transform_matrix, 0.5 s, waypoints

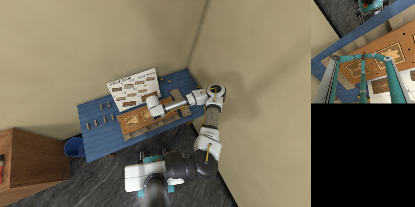R 415 -90 118, 4 -16 -99, 71 70 -9, 9, tips 0 -11 199, 9 5 199, -10 6 199. Base. Camera 41 -15 1155, 43 -5 -90, -13 -99 0
matrix: -0.701 0.712 0.039 0.415 0.699 0.696 -0.162 -0.090 -0.143 -0.086 -0.986 0.118; gripper: 0.009; thumb: 0.000 -0.011 0.199; index: 0.009 0.005 0.199; middle: -0.010 0.006 0.199
base: 0.000 0.000 0.000

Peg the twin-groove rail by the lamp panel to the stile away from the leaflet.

matrix: -0.705 0.709 0.008 0.417 0.706 0.703 -0.087 -0.091 -0.067 -0.056 -0.996 0.105; gripper: 0.000; thumb: 0.000 0.001 0.195; index: -0.008 -0.004 0.192; middle: 0.006 -0.006 0.191
